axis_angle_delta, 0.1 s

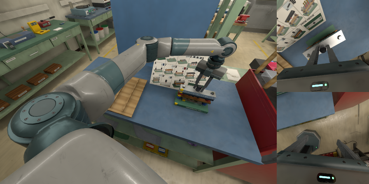R 439 -284 233, 0 0 -100, 0 -100 0, 128. L 704 79 157, -1 0 -100, -2 -100 0, 34. Base. Head 42 48. Camera 115 51 637, 49 45 -75, 67 -74 0

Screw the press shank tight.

right position: 0.0 0.0 0.0; rotation: -0.97 0.26 0.01 0.1
left position: 0.1 0.0 0.0; rotation: 0.00 0.00 1.00 38.5
